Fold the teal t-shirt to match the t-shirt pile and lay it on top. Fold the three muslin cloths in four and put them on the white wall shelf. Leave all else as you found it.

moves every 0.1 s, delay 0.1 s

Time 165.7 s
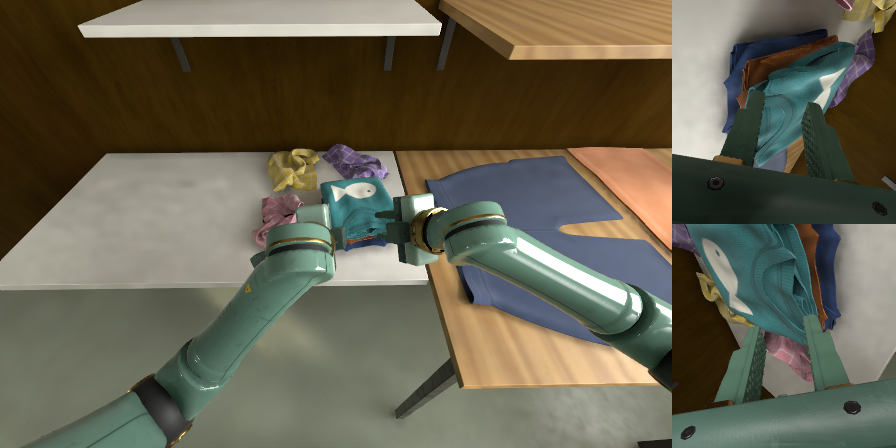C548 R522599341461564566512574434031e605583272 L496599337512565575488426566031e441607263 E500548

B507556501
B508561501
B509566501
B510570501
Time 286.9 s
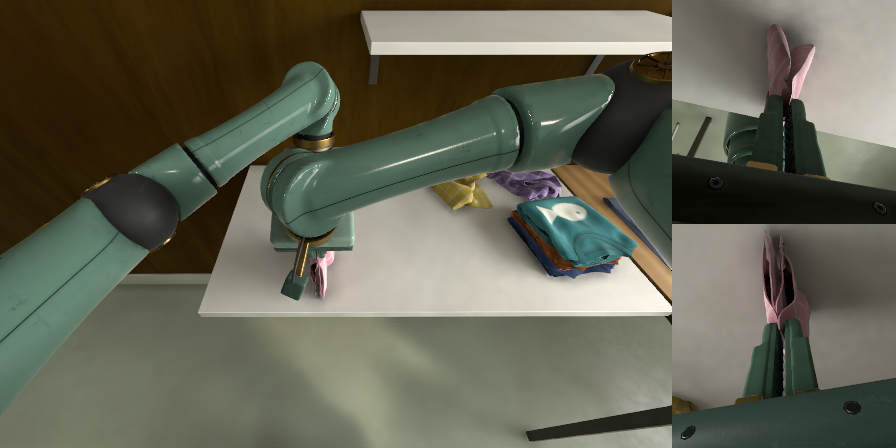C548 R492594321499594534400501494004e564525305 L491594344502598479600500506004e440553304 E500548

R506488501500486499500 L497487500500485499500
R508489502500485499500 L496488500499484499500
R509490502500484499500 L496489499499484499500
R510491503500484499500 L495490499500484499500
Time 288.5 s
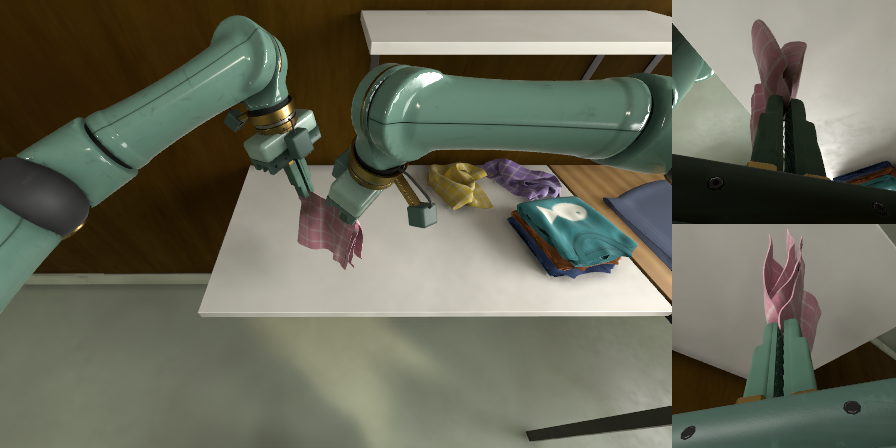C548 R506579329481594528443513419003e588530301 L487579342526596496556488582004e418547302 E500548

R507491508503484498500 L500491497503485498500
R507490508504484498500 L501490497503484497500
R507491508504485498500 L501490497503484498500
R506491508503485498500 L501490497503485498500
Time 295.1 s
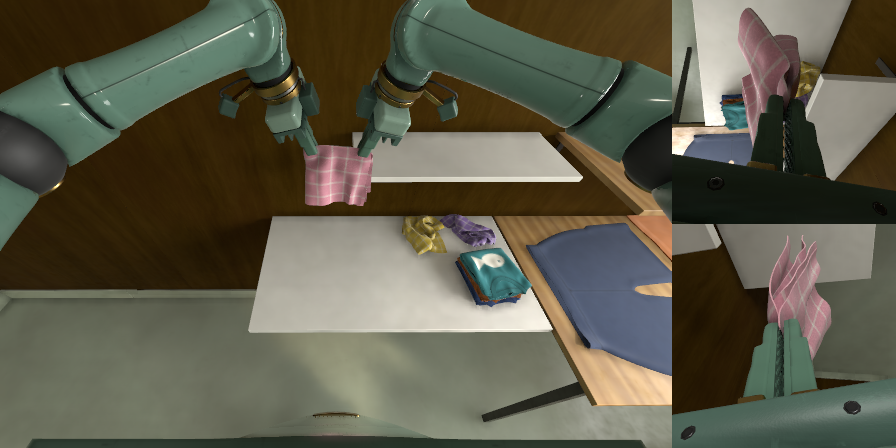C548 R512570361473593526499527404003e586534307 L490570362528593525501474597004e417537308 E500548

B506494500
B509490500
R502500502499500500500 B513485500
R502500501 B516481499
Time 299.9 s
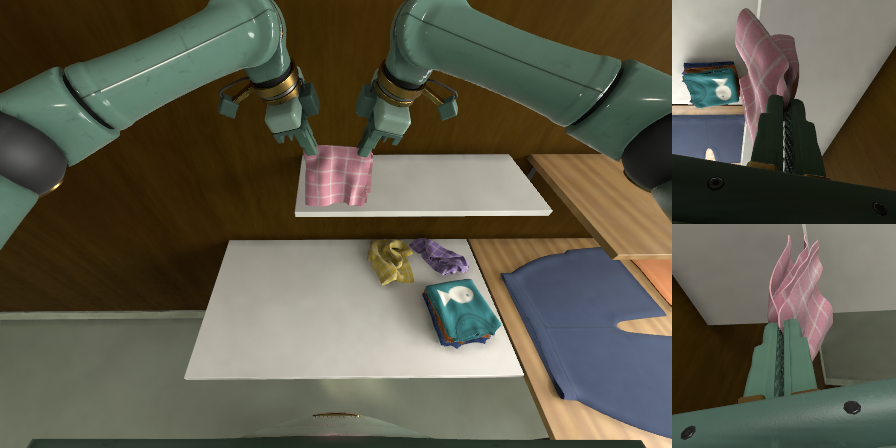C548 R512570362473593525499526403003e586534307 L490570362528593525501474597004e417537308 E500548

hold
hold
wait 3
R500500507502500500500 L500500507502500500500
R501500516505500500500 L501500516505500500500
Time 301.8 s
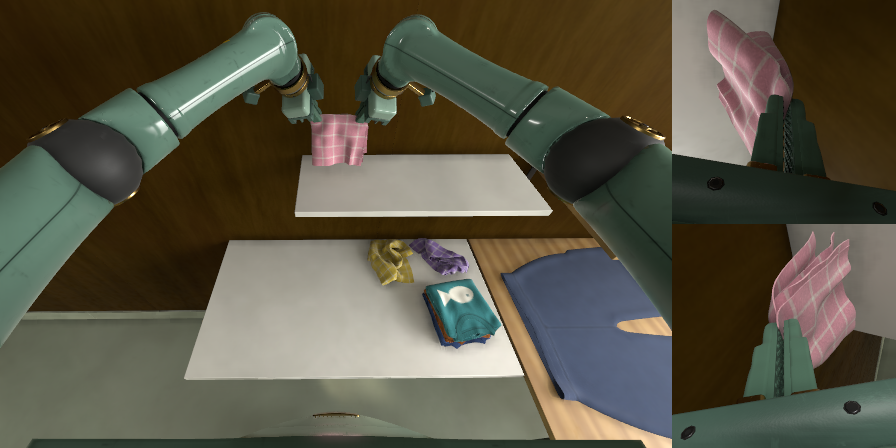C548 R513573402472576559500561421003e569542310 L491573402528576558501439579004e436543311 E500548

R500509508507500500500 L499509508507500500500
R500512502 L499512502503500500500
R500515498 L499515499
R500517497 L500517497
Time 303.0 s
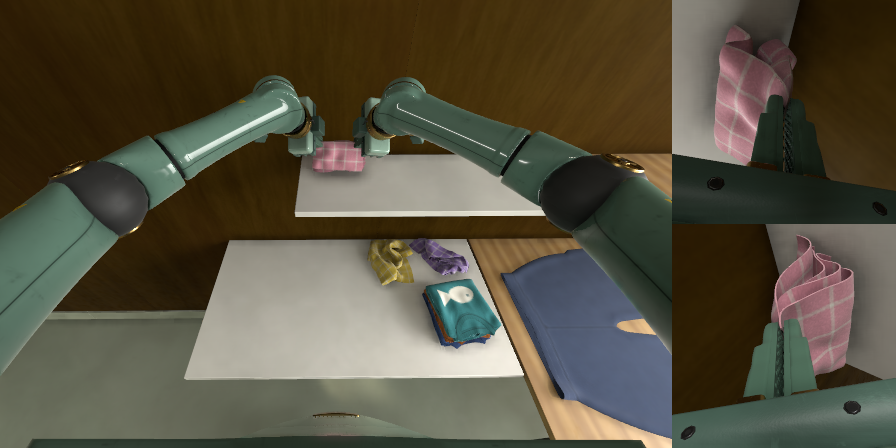C548 R513590399473571565499567426003e577553308 L491590399528571564500433574004e428555308 E500548

R500513484 L500513485
R500513484 L500513485
R500513485499500500500 L500512485
R500512486 L500512485
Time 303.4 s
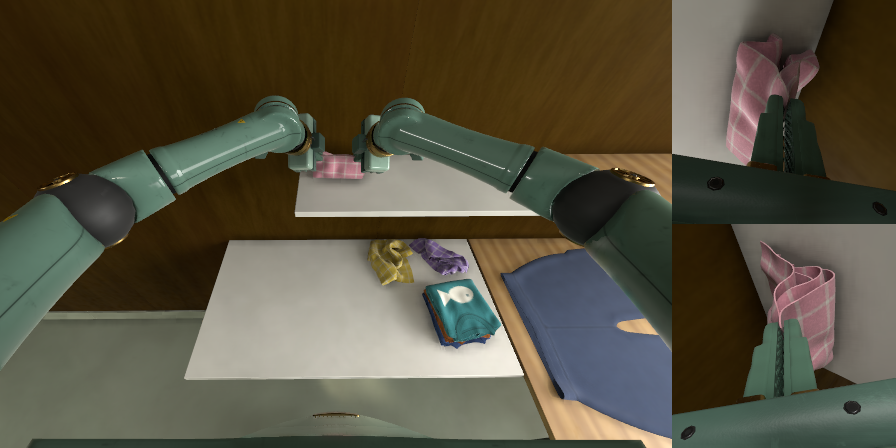C548 R513596393473571565499567426003e581556306 L491596393528571564500433574004e423558306 E500548

R499512485 L499513485499500500500
R500511484 L500512485
R500512484499500500500 L500512484
R500512484 L500511485
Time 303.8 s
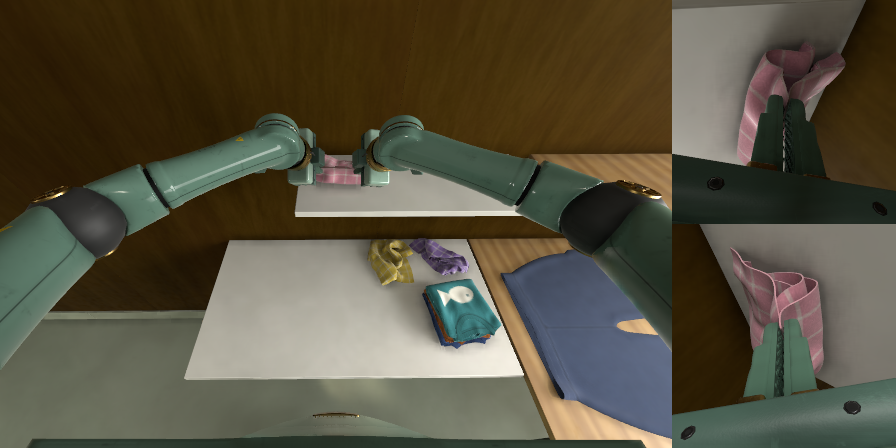C548 R513601387473572564499567425003e584559304 L491601387528572564500434575004e420562304 E500548

R500509487 L500509487499500500500
R500507490 L500507491
L500503495
hold
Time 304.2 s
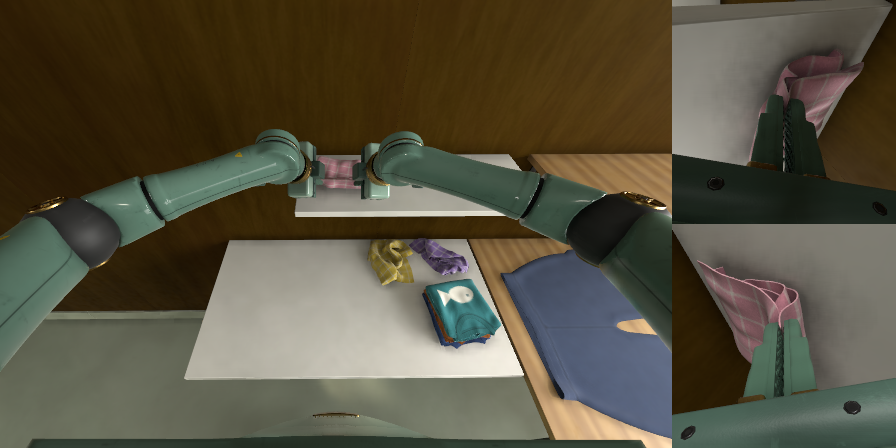C548 R513605382473572564499566425003e586561303 L491605382528572563500434575004e418564303 E500548

hold
hold
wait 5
R501500498 L500500498
R501501495 L500501496501500500500
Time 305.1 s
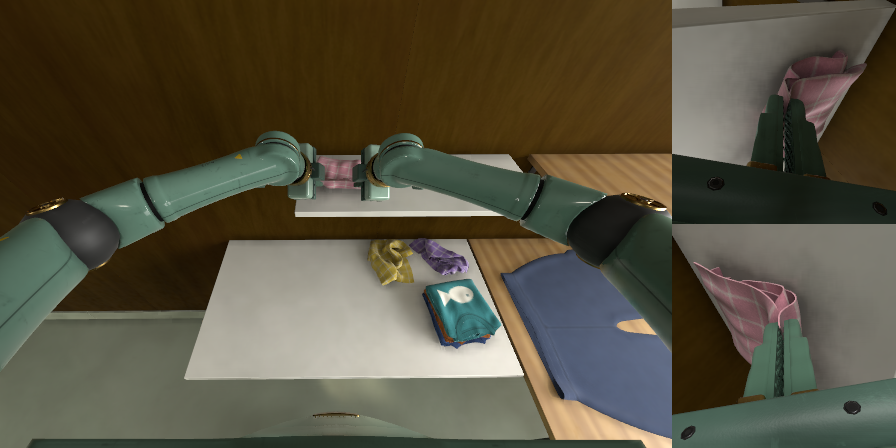C548 R513605382473572564499566425003e586561303 L491605382528572563500434575004e418564303 E500548

R501503493501499500500 L500503493502500500500
R500504492 L500504491502500501500
R500504490502500500500 L500504491502500501500
R500503490502500499500 L500503492503500500500
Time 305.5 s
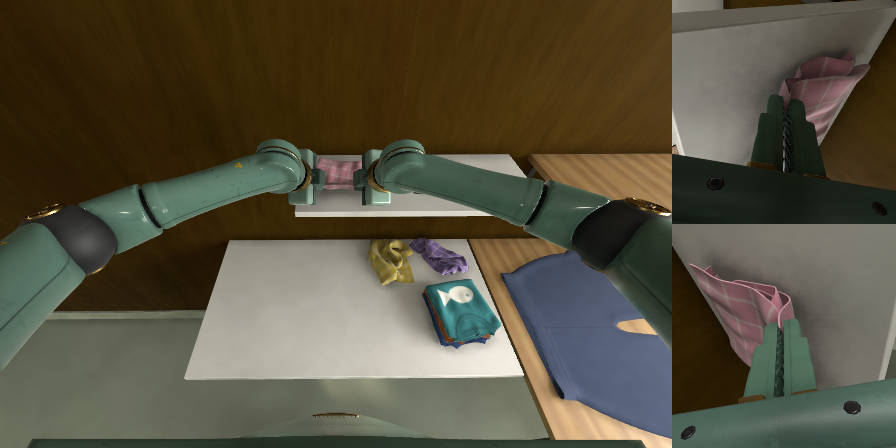C548 R514607379472571565500567426003e588563302 L491607379527571565501432574004e416565302 E500548

R500503490503500500500 L500503491
R500502491503500500500 L500503490503500500500
R500502490503500500500 L500502490503500500500
R500502490 L500502491503500500500
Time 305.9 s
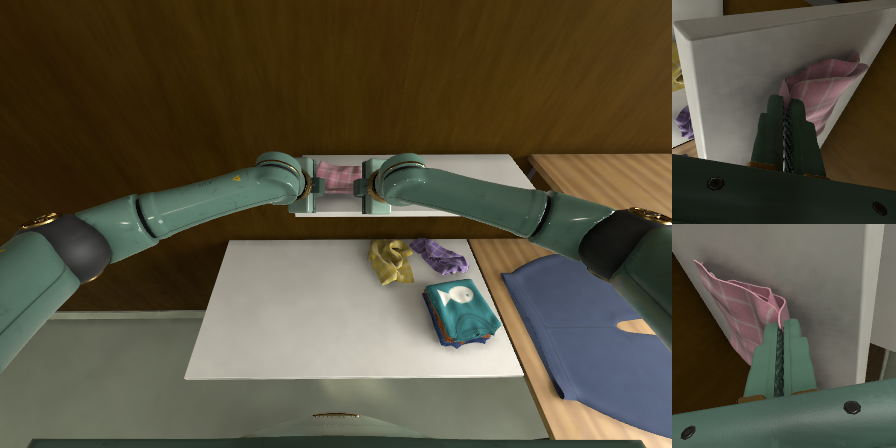C548 R514608375473569567500570429003e590565300 L491608375528568568500430571004e414568300 E500548

R500502492502500500500 L500502492
R500501495 L500501494501500500500
R500500497 L500500497501500500500
hold
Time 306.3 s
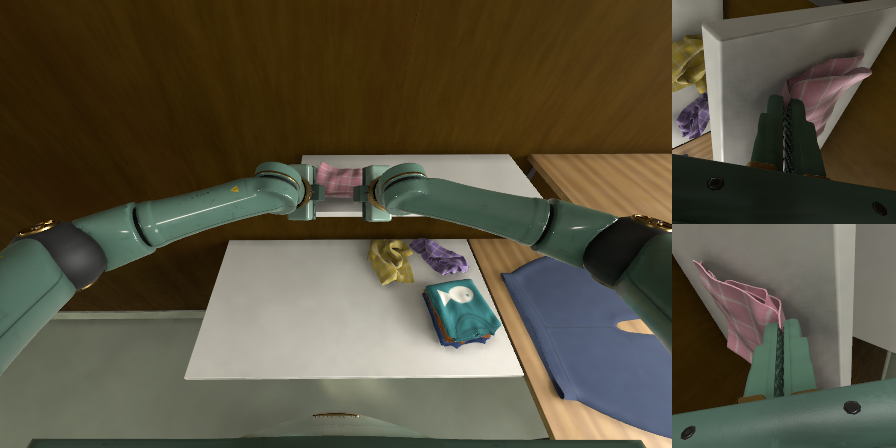C548 R514608373473567569500571430003e591566299 L491608373528567569500428570004e413569299 E500548

hold
hold
R500499499501500500510 L500499499500500500510
R500498499501500500511 L500498499
R500497500500500500500 L500498499
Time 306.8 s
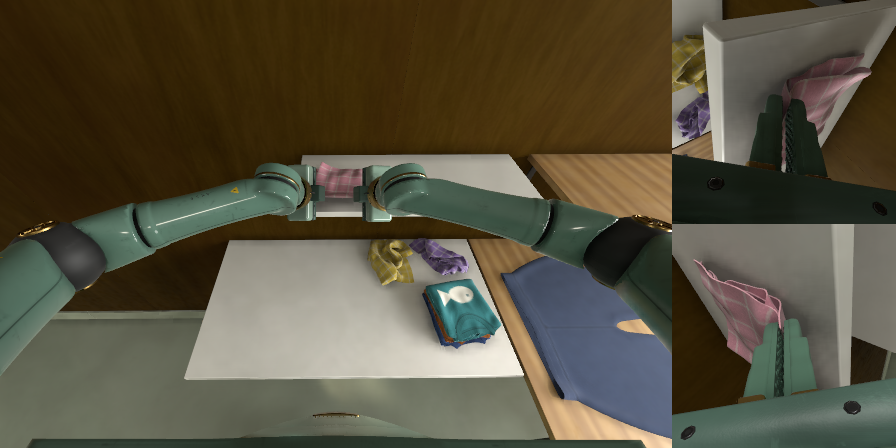C548 R514608373473567569500572430014e592567299 L491608373528567569500428569014e413569299 E500548

L500497500
L500498500
R500500499
R500499497 L500499498
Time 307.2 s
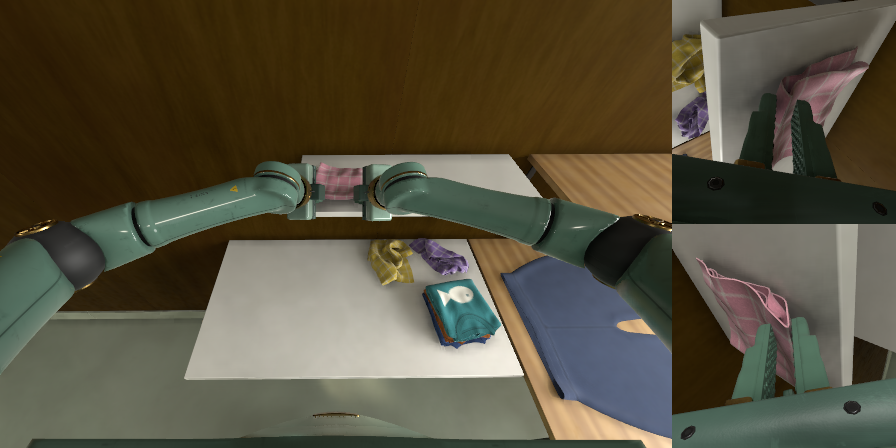C548 R514608373473567569500572430014e592566299 L491608373528567569500428570014e413569299 E500548

R500499495 L500499496
R500497492 L500497492
R500495490500500500503 L500495489500500500503
R500493487 L499493486
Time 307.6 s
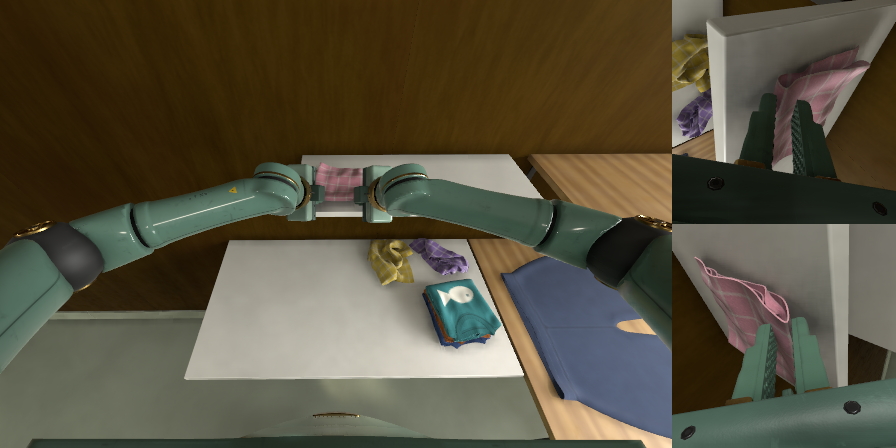C548 R514607371473567569500572430014e593566298 L491607371528567569500428569015e411569298 E500548

R502491484500500500505 L498491484500500500505
R505487480 L496487481
R508484478500500500506 L492484478500500500506
R510482476 L490482476e482491495
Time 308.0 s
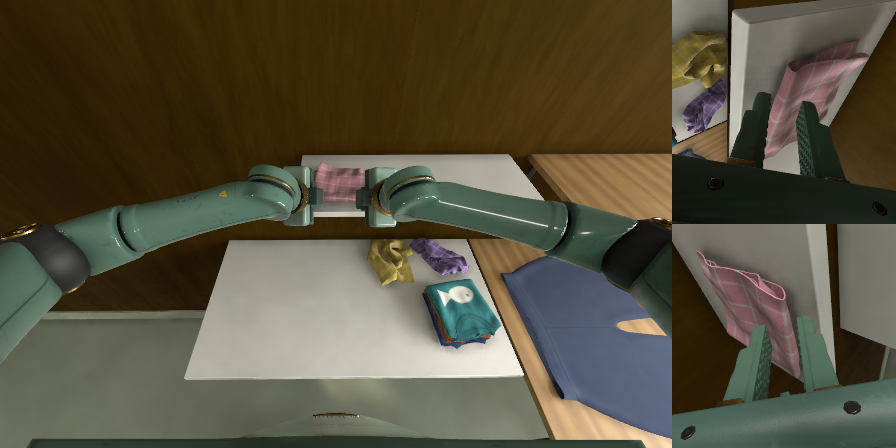C548 R515603364472567569500572430028e598565296 L489603364528567569500428569028e407568297 E500548

R512482475499500500503 L487482475499500500503
R513484475496500499500 L487484476496500501500
R513486477492501498503 L486486477492499502503
R514489478488502498500 L486489478488498502500
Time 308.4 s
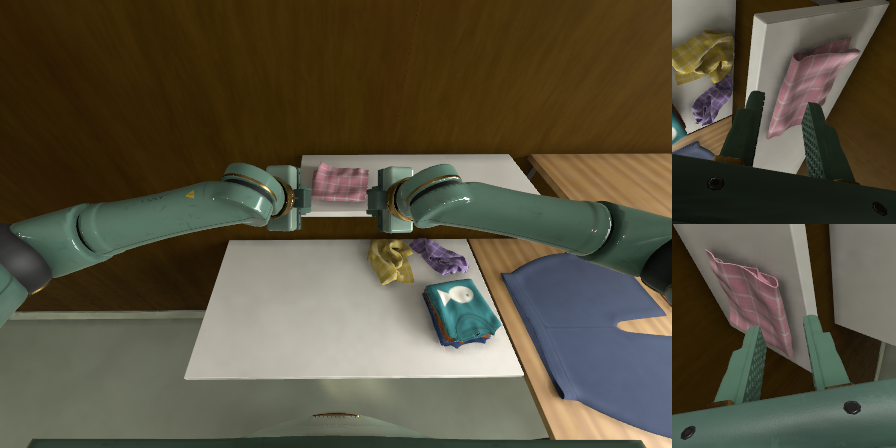C548 R520596353473569567500569428034e604561294 L484596354527569567501430572034e400563295 E500548

R516491479485502498500e510477500 L484491479485498502500
R518492479484502497500 L483492479483498502500
R518492479484502497503 L482492479483498502503
R516494482486502498500 L484494482485498502500
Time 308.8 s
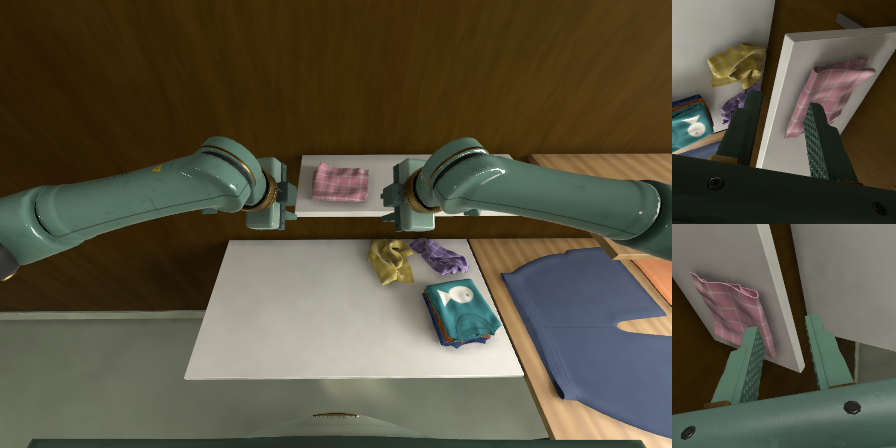C548 R527592345477582552500554416037e609552293 L477592345524582552501446584037e395556294 E500548

R512496487489501499500 L488496487489499502500
R507498493 L494498493
hold
R500500500499500499500 L500500499499500500500
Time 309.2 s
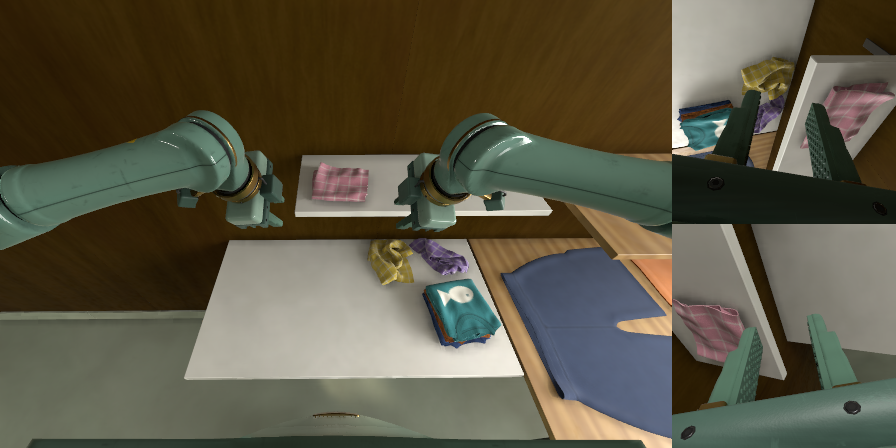C548 R531591340479588542500543410037e611549292 L473591340521588542500457590037e394553294 E500548

hold
hold
hold
R500502499 L500502500
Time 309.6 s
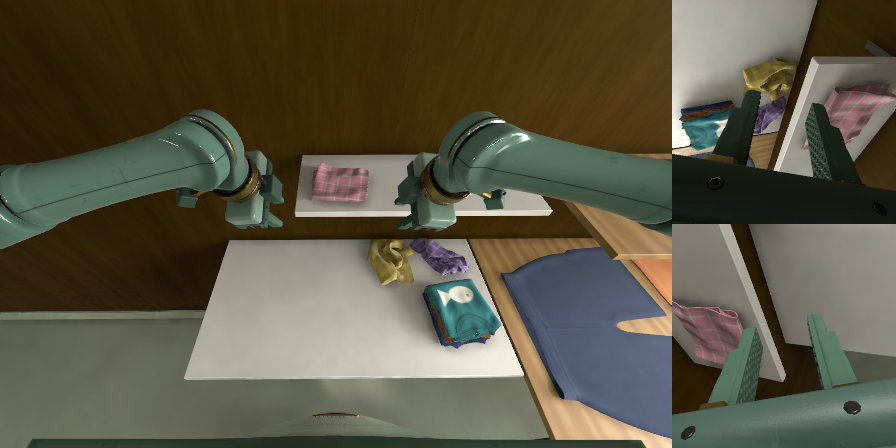C548 R531591340480589541500542409037e610549292 L473591340521589541500458591037e394553294 E500548

R500507499e501507500 L500507500e500504501
R500513500e501513500 L500512500e499509502
R500517500e501518501 L500517500e499515502
R500520500e501521501 L500521500e499520502
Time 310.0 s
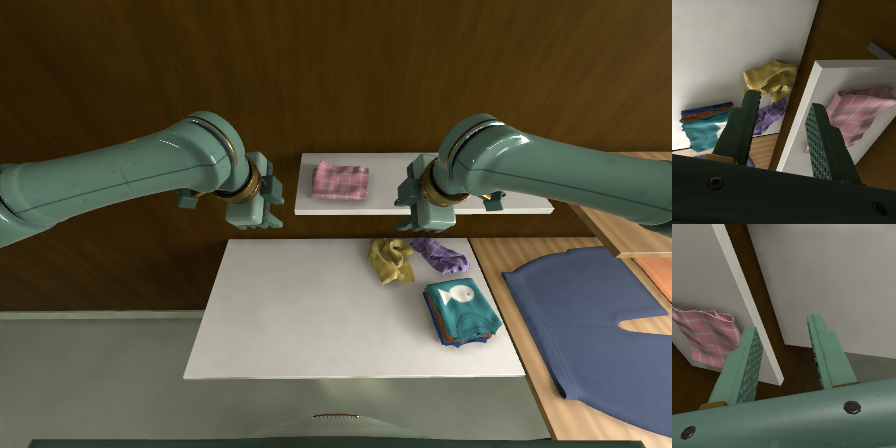C548 R531591340480589542500542409037e610550292 L473591340521589541500458591037e393553294 E500548

R500526500e501525501 L500526499e499523501
R500530500e501527501 L500529499e499525501
R500527499e501525501 L500526500e500524502
R500524499e501524501 L500524500e500523502
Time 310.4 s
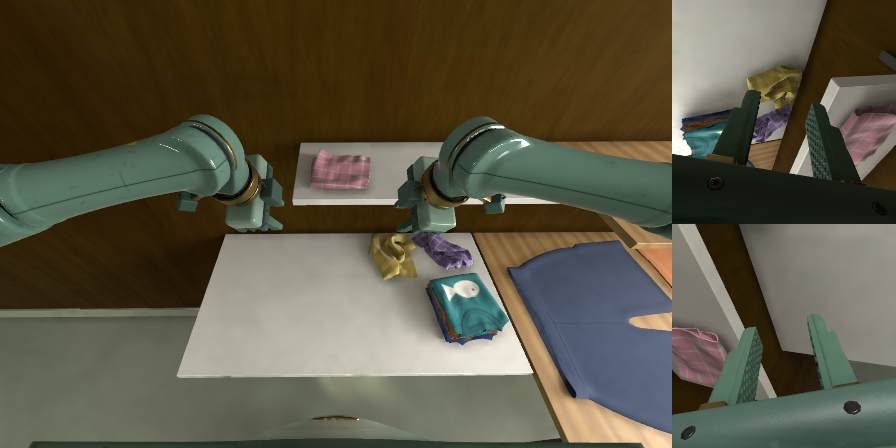C548 R531593339480589541500542409037e610551292 L473593339521589541500458591037e393553294 E500548

R500520500e501521502 L500521500e499521502
R500521500e501522502 L500522500e499521502
R500522500e501522502 L500522500e499521502
R500522499e501522502 L500521499e499521502
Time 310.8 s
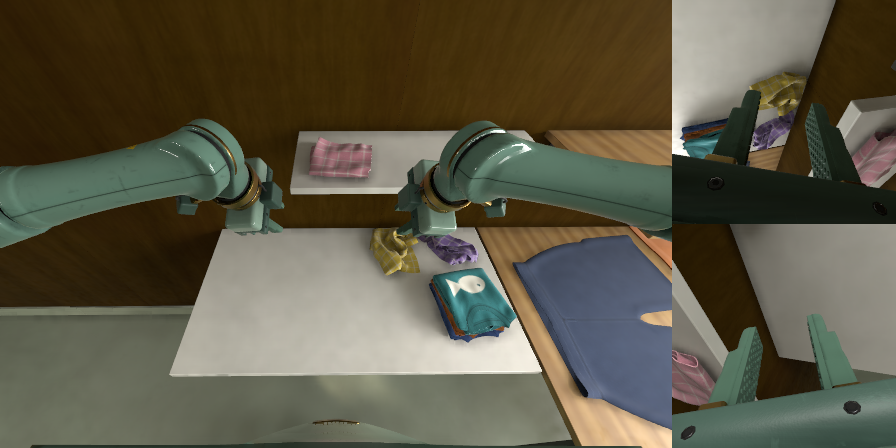C548 R531593338480589542500542409037e611551291 L473593338521589541500458591037e393553293 E500548

R500521499e501521502 L500521499e499521503
R500520499e501521503 L500521499e499521503
R500521500e501522503 L500521500e499521503
R500522500e501522503 L499521500e499521503
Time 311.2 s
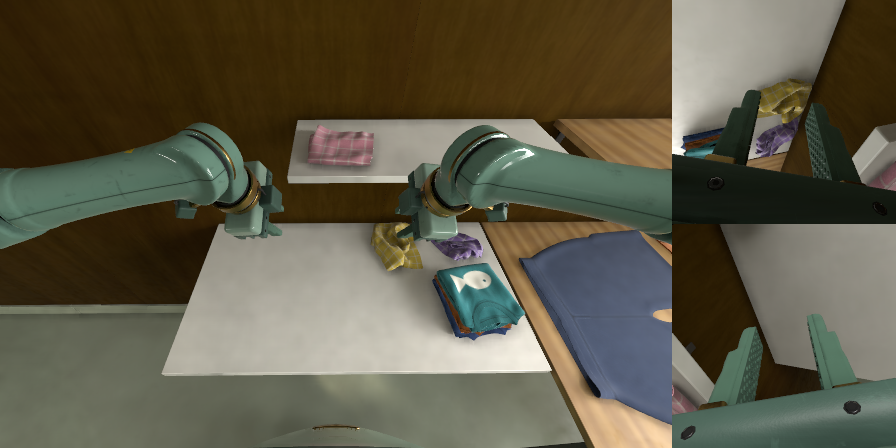C548 R531593336480589541500542409037e611551291 L473593336521589541500458591037e392552293 E500548

R500522500e501523503 L500522500e499522504
R500523500e501523504 L500523500e499523504
R500523500e501524504 L500523500e499523504
R500522500e501523504 L500522500e499522504
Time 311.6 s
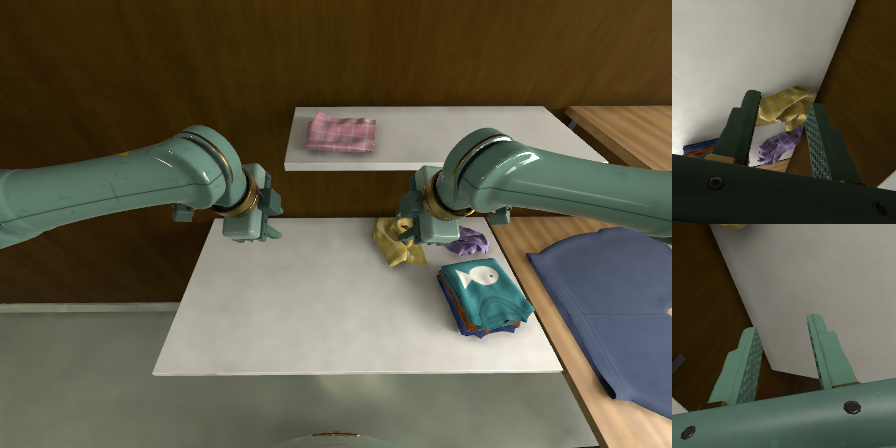C548 R531593334480589542500542409037e612551290 L473593334521589541500458591037e392552292 E500548

R500522499e501522504 L500522499e499522505
R500522499e501522504 L500522499e499522505
R500521499e501523504 L500521499e499521505
R500517500e501520505 L500517500e499518506
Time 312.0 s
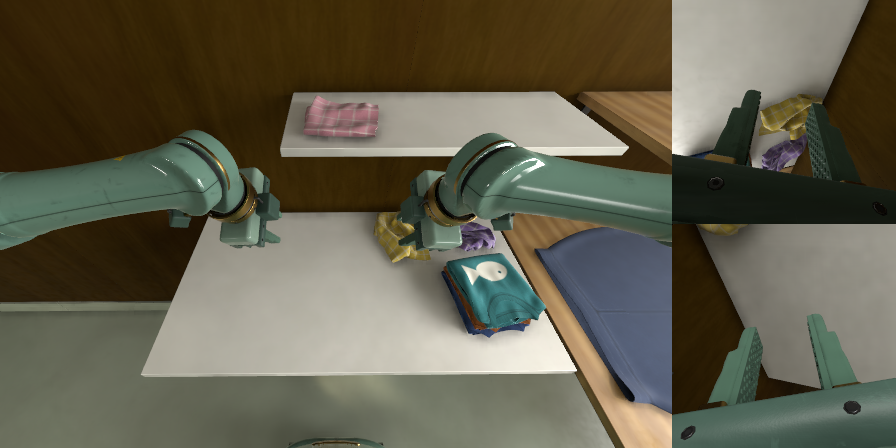C548 R531592331480589542500543409037e612551289 L473593331521589541500458591037e391552291 E500548

R500513499e501516505 L500513499e499515506
R500508499e501510503 L500508499e500510504
Le501502502
hold
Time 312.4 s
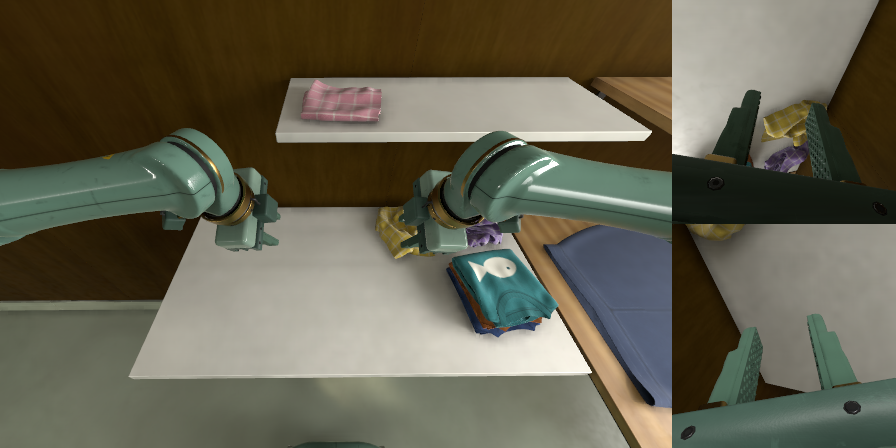C548 R531590328480589542500543409037e612548288 L473590329521589541500458591037e391548290 E500548

hold
hold
hold
R503509501499500500500
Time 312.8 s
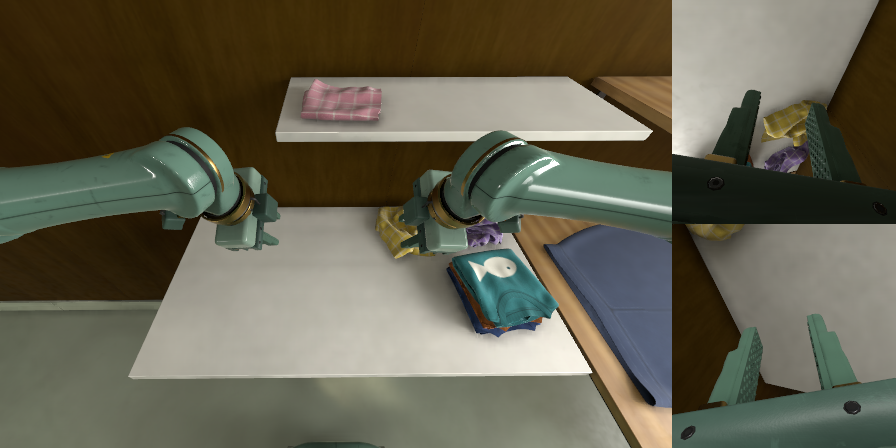C548 R531590328480589542500543409037e612548288 L473590329521589541500458591037e391548290 E500548

R507520502497501500500
R512531505495501499500
R515538507494501498500
R517540509493501498500
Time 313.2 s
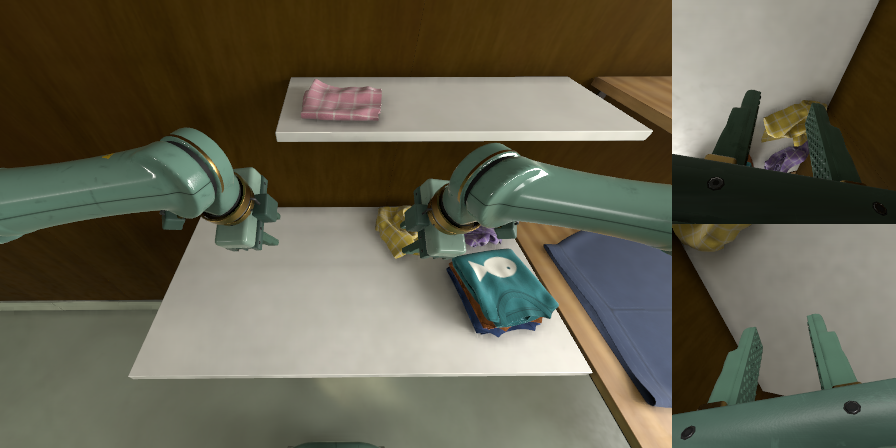C548 R534600330481591537500538407037e614554286 L473590329521589541500458591037e391548290 E500548

R517538510493501498500
R518536511493501498500
R518534511493500498500
R518531512494500498500
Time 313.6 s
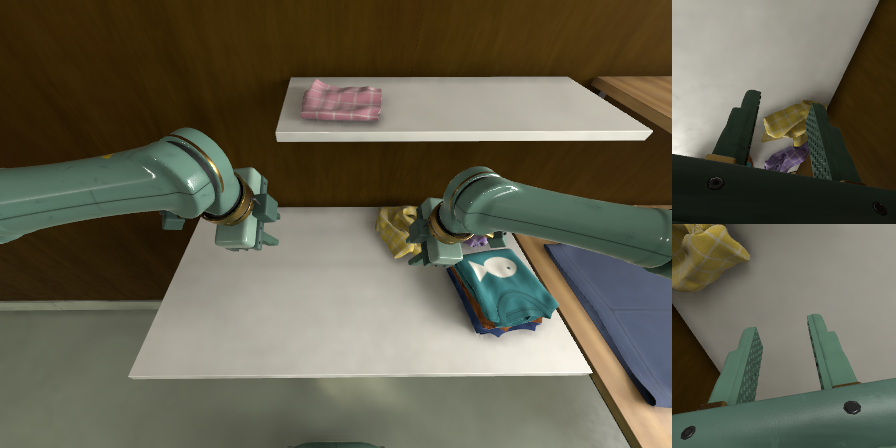C548 R542616335484595527499528404037e613559284 L473590329521589541500458591037e391548290 E500548

R518529513494501498500
R518526514494501498500
R519525515495501498500
R521523517496501498500
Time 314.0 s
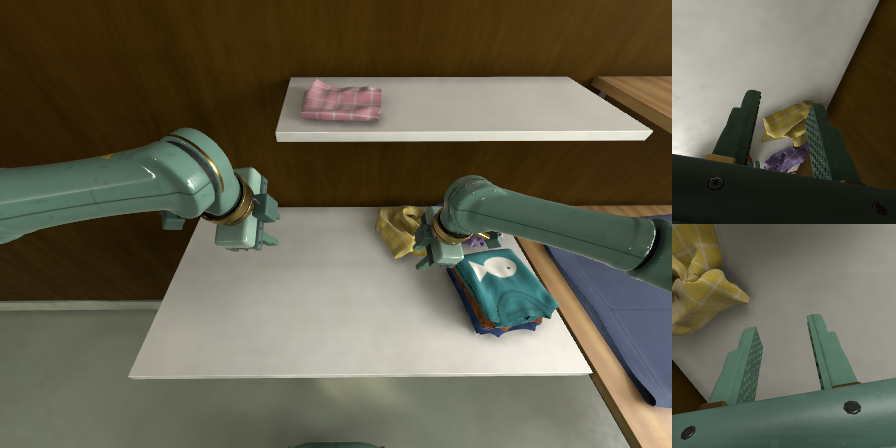C548 R549628340487597518500518402037e611563284 L473591329521589541500458591037e391548290 E500548

R521521518497500498500
R520519519497500498500
R519518519496501498500
R517516519496501498500
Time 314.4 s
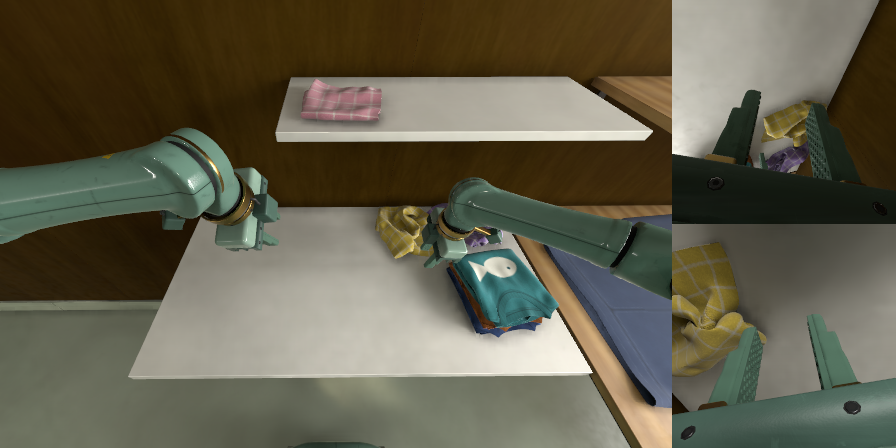C548 R557637348489599513499513401037e607566287 L473591329521589541500458591037e391548290 E500548

R515515519496500498500
R513513518496500499500
R510511517496500499500
R509510516497500499500
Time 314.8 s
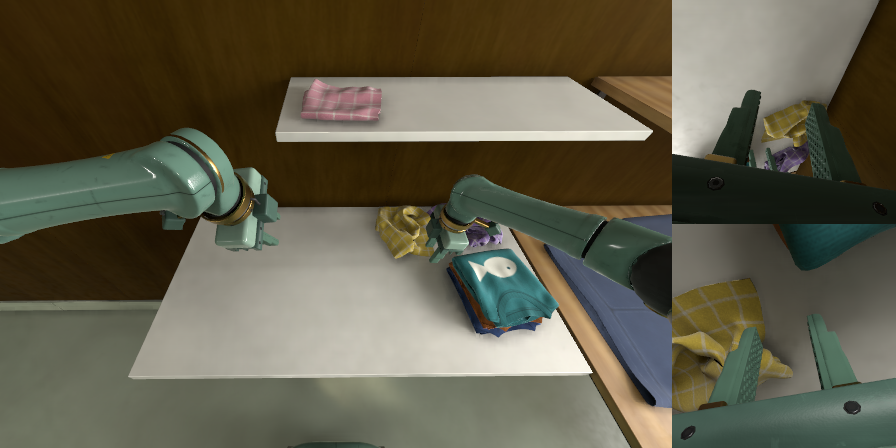C548 R563643356491599506499506400037e599568291 L473591329521589541500458591037e391548290 E500548

R507509515497500499500
R505506512497500500500
R503503509498500500500
R502501505
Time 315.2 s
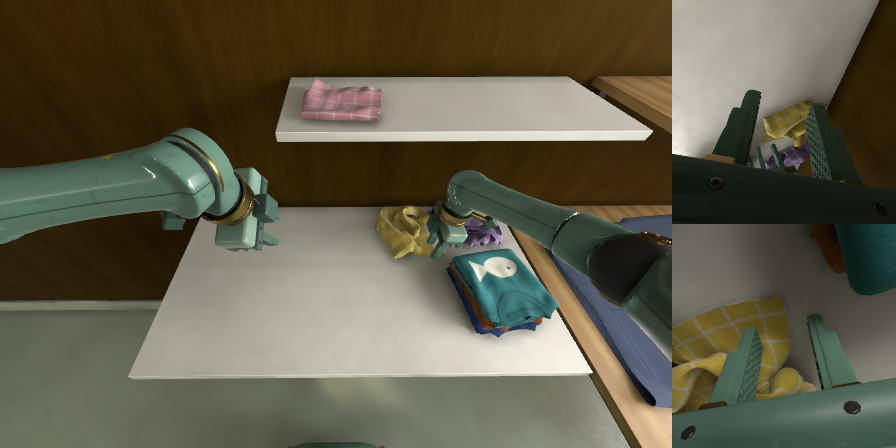C548 R566647361491600500500500400037e590569295 L473591329521589541500458591037e391548290 E500548

hold
hold
hold
R501501502
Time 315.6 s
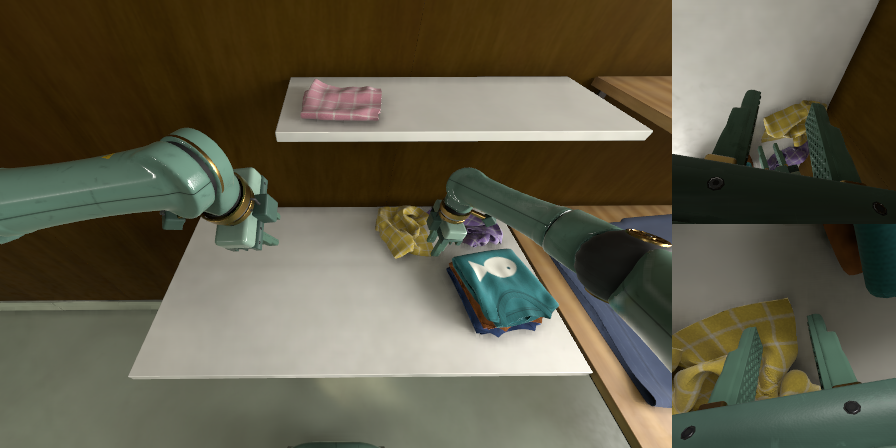C548 R566647362491600500500500400037e590569296 L473591329521589541500458591037e391548290 E500548

R501502506500500499500
R502504509500500498500
R502505511500500497500
R502506509
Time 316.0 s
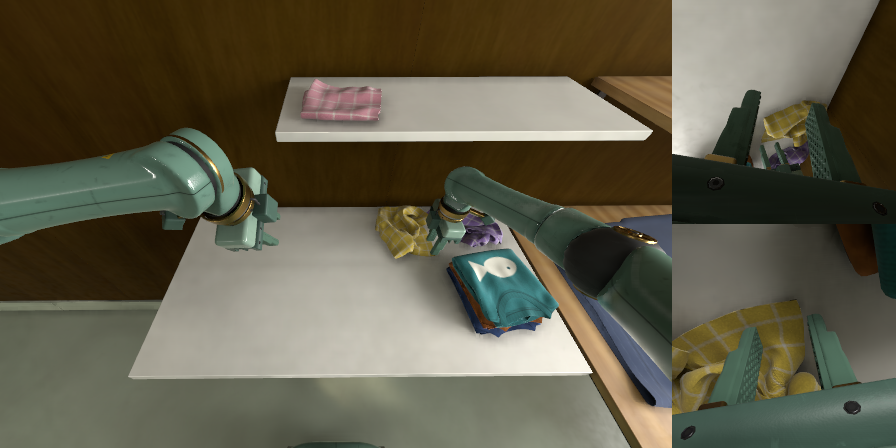C548 R567648365493600500499500400037e582570298 L473591329521589541500458591037e391548290 E500548

R501506506500500498500
R501507504501500498500
R500507502501500498500
R500506501500500498500
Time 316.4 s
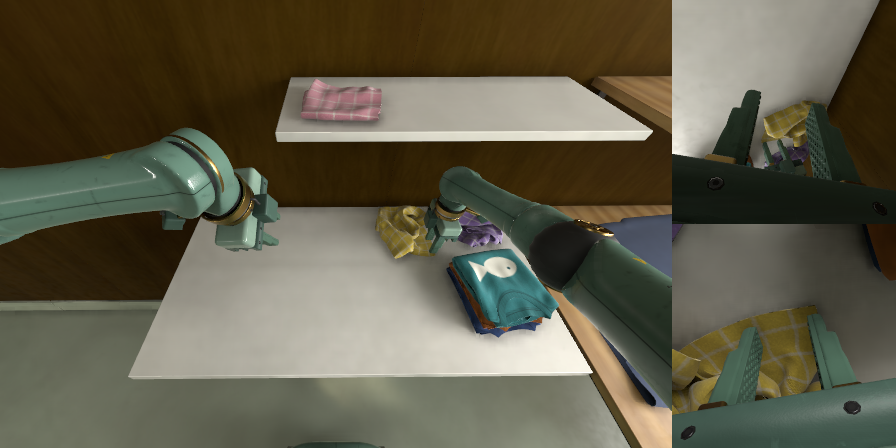C548 R567651368495600500499500400037e574570300 L473591329521589541500458591037e391548290 E500548

R500505500
hold
hold
hold
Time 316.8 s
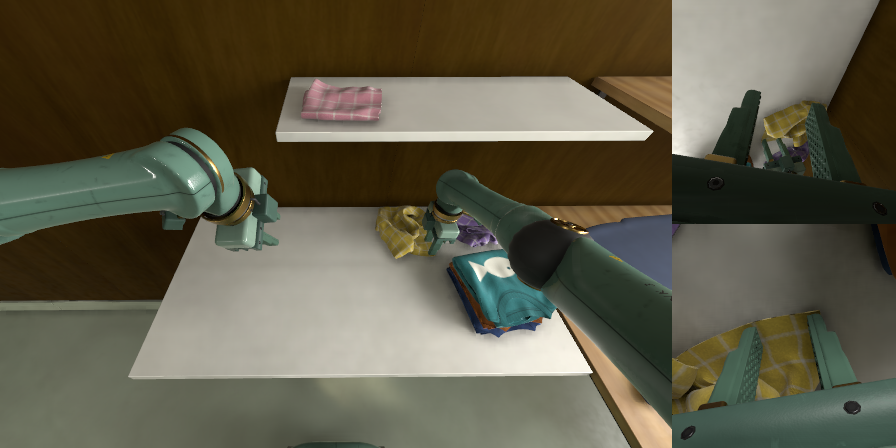C548 R567653368496600500500500400037e570570301 L473591329521589541500458591037e391548290 E500548

hold
hold
R500501500
R500503500
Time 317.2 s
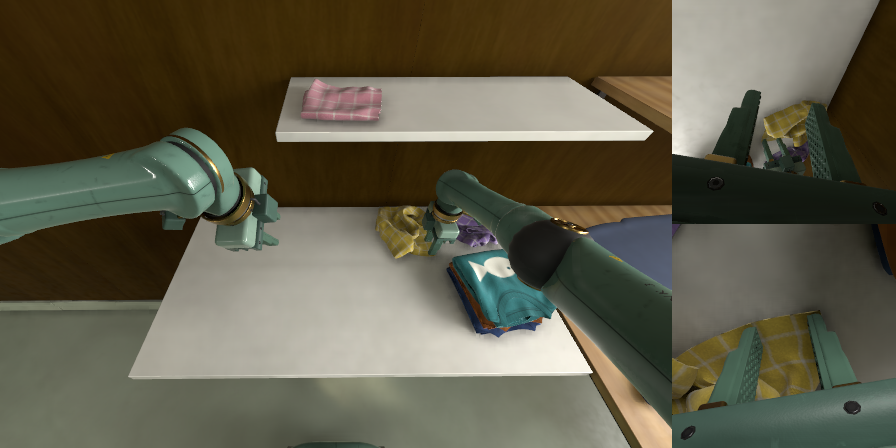C548 R567653368496600500500500400037e569570301 L473591329521589541500458591037e391548290 E500548

R500504499
hold
hold
hold
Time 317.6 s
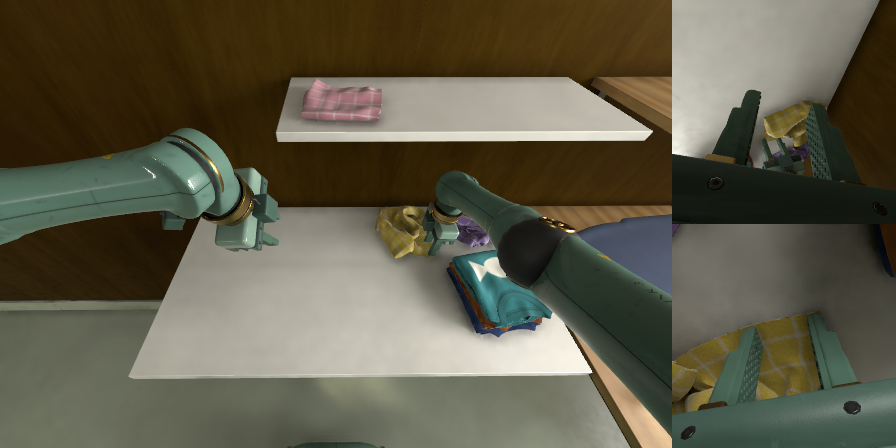C548 R567654368497600500500500400037e566570301 L473591329521589541500458591037e391549290 E500548

R500503499500500500496
hold
hold
hold
R500502498500500500496
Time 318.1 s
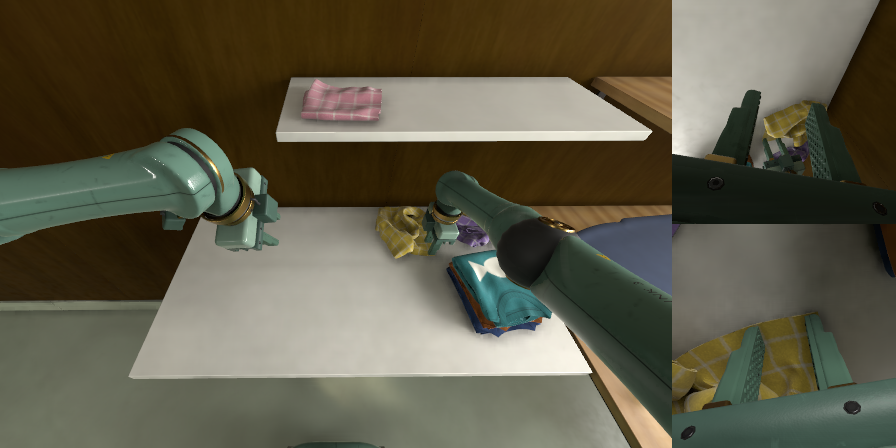C548 R567654368497600500500500400033e566570301 L473591329521589541500458591037e391549291 E500548

hold
R500503499
hold
R500503498500501500496
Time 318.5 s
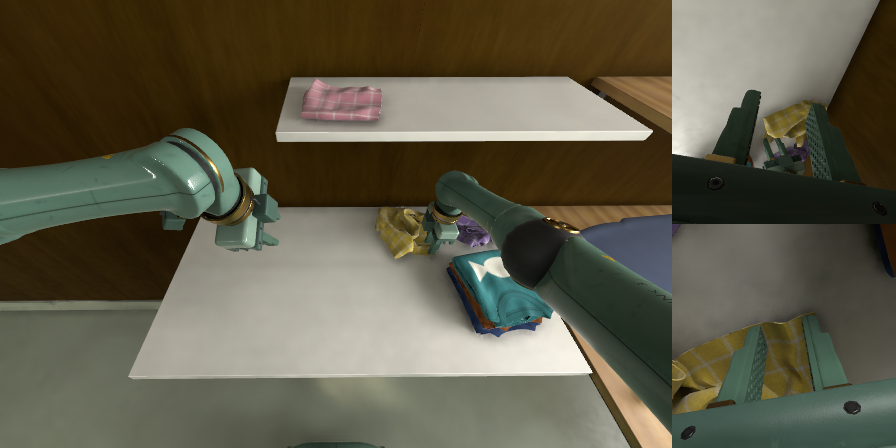C548 R567654368497600500500500400029e567570301 L473591329521589541500458591037e391549291 E500548

hold
hold
hold
R500503499500500500496
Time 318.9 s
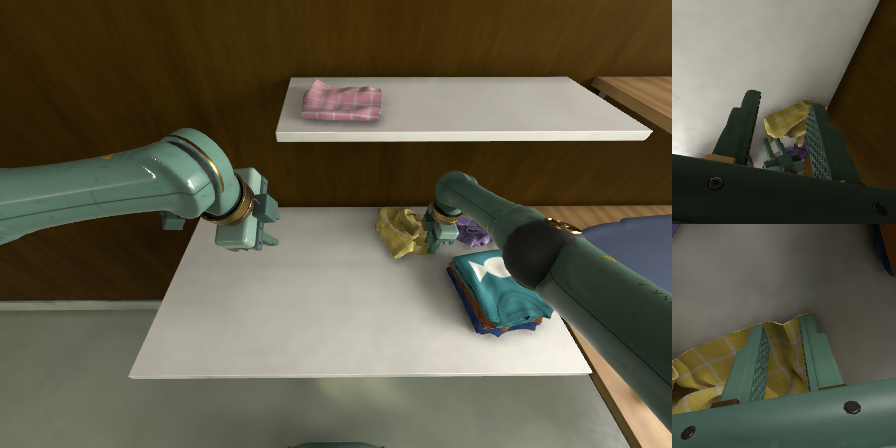C548 R567654368497600500499500400025e568570301 L473591329521589541500458591037e391549291 E500548

hold
hold
hold
R500503498500500500496
